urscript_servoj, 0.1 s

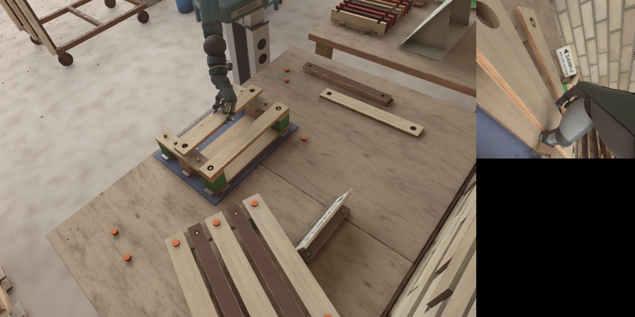R joints -57 57 71 4 -45, 480 629 987, 52 3 -85, -3 100 1, 33, tips 15 14 124, 15 80 125, 7 44 63. Torso joints 729. Base. Camera 844 1367 1738, -30 -56 -77, -80 59 -12
servoj([-0.9997, 1.0020, 1.2416, 0.0656, -0.7847])
rq_move(167)
set_thumb([0.015, 0.014, 0.124])
set_index([0.015, 0.080, 0.125])
set_middle([0.007, 0.044, 0.063])
set_torso([0.729])
set_base([0.000, 0.000, 0.0000])

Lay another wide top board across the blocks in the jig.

servoj([-0.9992, 1.0020, 1.2498, 0.0490, -0.7707])
rq_move(207)
set_thumb([0.016, 0.036, 0.120])
set_index([0.017, 0.058, 0.122])
set_middle([0.007, 0.045, 0.063])
set_base([0.000, 0.000, -0.0001])
